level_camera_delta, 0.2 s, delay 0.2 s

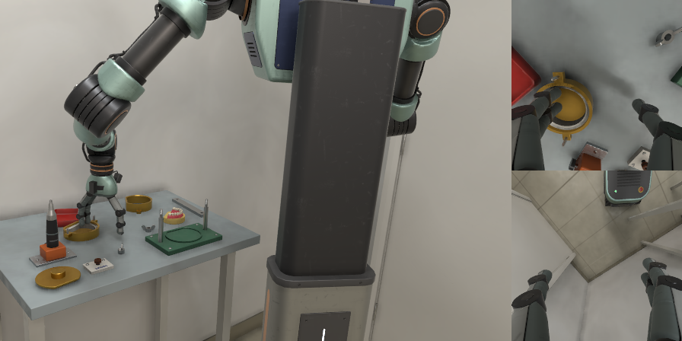R 351 278 1523, 0 100 0, -98 0 -20, 126, tips 0 -75 146, 12 74 147, -12 74 147. L -389 494 1147, -1 100 1, 93 2 -36, 103, tips 0 61 146, 12 -59 148, -12 -59 147. Base. Camera 1380, 2 26 97, 100 -8 0

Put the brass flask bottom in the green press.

R500499499500500500500 L466486499499497499499t500499500i500501499m500500500 B500500500
